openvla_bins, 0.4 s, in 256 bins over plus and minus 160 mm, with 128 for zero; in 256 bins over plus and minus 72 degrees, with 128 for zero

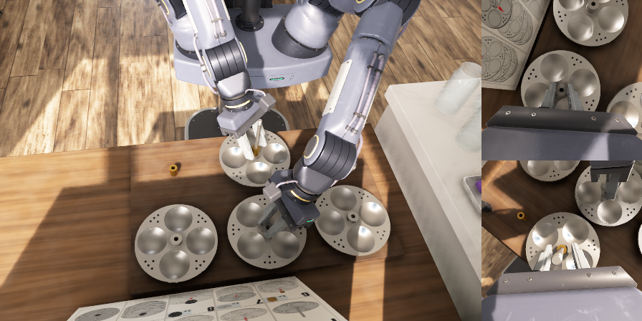R 33 -30 850, 29 74 61, -62 63 -47, 38. L 57 136 772, -43 65 63, -42 -76 49, 22. Base. Camera 754, 6 -56 -82

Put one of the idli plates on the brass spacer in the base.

112 112 121 128 128 128 89 130 113 107 128 128 128 32 128 128 128
